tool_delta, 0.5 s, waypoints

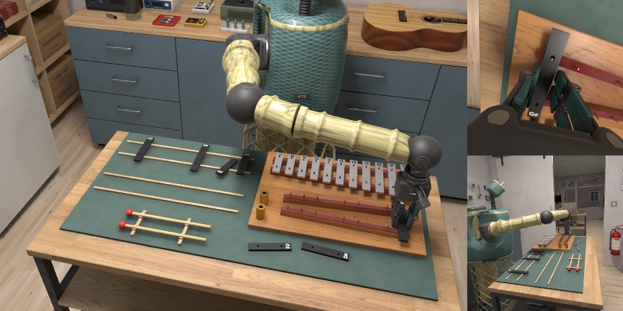R 478 913 897, 1 100 0, -97 1 23, 27. Base. Camera 977, 0 61 79, 100 -1 0

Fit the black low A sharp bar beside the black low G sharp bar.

R493517461500500499501 B500500501
